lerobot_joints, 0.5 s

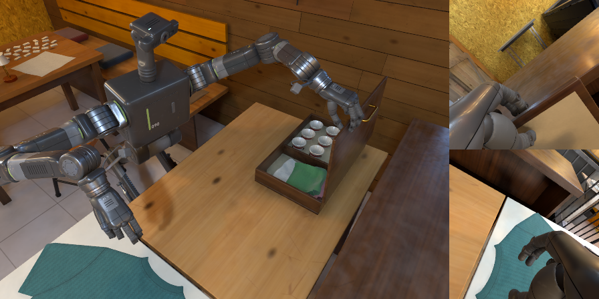R joints 141 78 -111 112 -94 74 -141, 481 -370 203, 0 6 -100, 100 -5 -1, 44, tips 15 17 124, 24 76 125, 6 76 125, -10 40 66, -22 39 60. L joints 131 39 -107 74 70 -58 51, 712 276 322, 38 6 -93, -92 -13 -38, 17, tips 15 -31 124, 24 -63 126, 6 -63 125, -10 -40 66, -21 -39 60. Torso joints 189. Base. Camera 1003 -495 899, -55 50 -67, 69 72 -2
{"right_j1.pos": 140.9, "right_j2.pos": 77.8, "right_j3.pos": -111.3, "right_j4.pos": 112.0, "right_j5.pos": -94.2, "right_j6.pos": 73.9, "right_j7.pos": -141.1, "right_grip.pos": 46, "right_thumb_x.pos": 14.9, "right_thumb_y.pos": 17.0, "right_thumb_z.pos": 124.3, "right_index_x.pos": 23.6, "right_index_y.pos": 76.4, "right_index_z.pos": 125.1, "right_middle_x.pos": 6.4, "right_middle_y.pos": 76.1, "right_middle_z.pos": 125.1, "right_ring_x.pos": -10.0, "right_ring_y.pos": 40.3, "right_ring_z.pos": 66.1, "right_little_x.pos": -21.5, "right_little_y.pos": 38.6, "right_little_z.pos": 59.9, "left_j1.pos": 131.3, "left_j2.pos": 39.1, "left_j3.pos": -107.0, "left_j4.pos": 74.3, "left_j5.pos": 69.8, "left_j6.pos": -57.9, "left_j7.pos": 50.8, "left_grip.pos": 17, "left_thumb_x.pos": 15.1, "left_thumb_y.pos": -31.0, "left_thumb_z.pos": 124.4, "left_index_x.pos": 23.7, "left_index_y.pos": -62.6, "left_index_z.pos": 125.5, "left_middle_x.pos": 6.5, "left_middle_y.pos": -62.6, "left_middle_z.pos": 125.3, "left_ring_x.pos": -9.9, "left_ring_y.pos": -40.1, "left_ring_z.pos": 65.9, "left_little_x.pos": -21.3, "left_little_y.pos": -39.0, "left_little_z.pos": 59.6, "t1.pos": 189.2, "forward.pos": 0.0, "left.pos": 0.0, "turn_left.pos": 0.0}

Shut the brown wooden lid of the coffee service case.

{"right_j1.pos": 140.9, "right_j2.pos": 77.8, "right_j3.pos": -111.3, "right_j4.pos": 112.0, "right_j5.pos": -94.2, "right_j6.pos": 73.9, "right_j7.pos": -141.1, "right_grip.pos": 47, "right_thumb_x.pos": 14.6, "right_thumb_y.pos": 17.3, "right_thumb_z.pos": 124.0, "right_index_x.pos": 23.3, "right_index_y.pos": 76.7, "right_index_z.pos": 124.7, "right_middle_x.pos": 6.1, "right_middle_y.pos": 76.2, "right_middle_z.pos": 124.7, "right_ring_x.pos": -10.1, "right_ring_y.pos": 39.6, "right_ring_z.pos": 65.5, "right_little_x.pos": -21.3, "right_little_y.pos": 38.6, "right_little_z.pos": 60.0, "left_j1.pos": 134.2, "left_j2.pos": 43.6, "left_j3.pos": -108.9, "left_j4.pos": 85.2, "left_j5.pos": 65.4, "left_j6.pos": -59.2, "left_j7.pos": 58.3, "left_grip.pos": 16, "left_thumb_x.pos": 15.2, "left_thumb_y.pos": -30.9, "left_thumb_z.pos": 123.8, "left_index_x.pos": 23.6, "left_index_y.pos": -62.8, "left_index_z.pos": 125.4, "left_middle_x.pos": 6.5, "left_middle_y.pos": -61.9, "left_middle_z.pos": 125.6, "left_ring_x.pos": -10.1, "left_ring_y.pos": -40.2, "left_ring_z.pos": 66.3, "left_little_x.pos": -21.0, "left_little_y.pos": -39.0, "left_little_z.pos": 60.0, "t1.pos": 189.4, "forward.pos": -0.1, "left.pos": -0.1, "turn_left.pos": 0.0}
